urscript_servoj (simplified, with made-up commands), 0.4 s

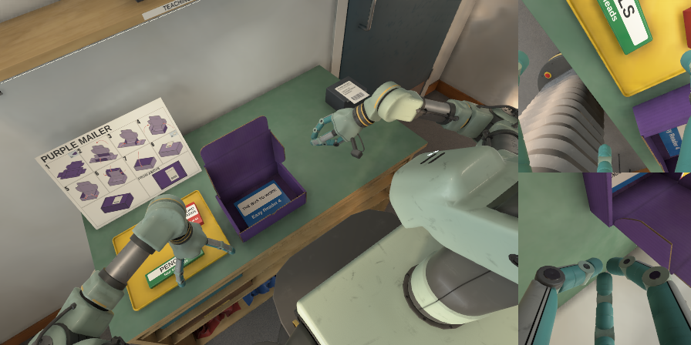R joints 36 61 -34 129 88 -74 30, 481 -213 1005, 51 50 -69, 50 48 72, 6, tips 0 -11 147, 10 5 147, -10 5 147. L joints 71 54 -78 123 116 -114 -75, 403 248 932, 0 -1 -100, 100 0 0, 142, tips 0 88 143, 75 -44 143, -76 -43 144. Torso joints 408. Base. Camera 51 164 1670, 54 -21 -82, -53 -84 -13
right: servoj([0.6271, 1.0648, -0.5985, 2.2462, 1.5358, -1.2860, 0.5232])
right: rq_move(244)
right: set_thumb([0.000, -0.011, 0.147])
right: set_index([0.010, 0.005, 0.147])
right: set_middle([-0.010, 0.005, 0.147])
left: servoj([1.2317, 0.9442, -1.3536, 2.1520, 2.0245, -1.9832, -1.3097])
left: rq_move(0)
left: set_thumb([0.000, 0.088, 0.143])
left: set_index([0.075, -0.044, 0.143])
left: set_middle([-0.076, -0.043, 0.144])
set_torso([0.408])
set_base([0.000, 0.000, 0.0000])

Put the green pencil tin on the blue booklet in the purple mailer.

right: servoj([0.6292, 1.0645, -0.5992, 2.2458, 1.5371, -1.2875, 0.5244])
right: rq_move(243)
right: set_thumb([0.000, -0.011, 0.146])
right: set_middle([-0.010, 0.006, 0.147])
left: servoj([1.0817, 1.0367, -1.2305, 1.8530, 1.9153, -1.8790, -1.7582])
left: set_thumb([0.000, 0.088, 0.144])
left: set_index([0.075, -0.044, 0.144])
set_base([0.000, 0.000, 0.0003])
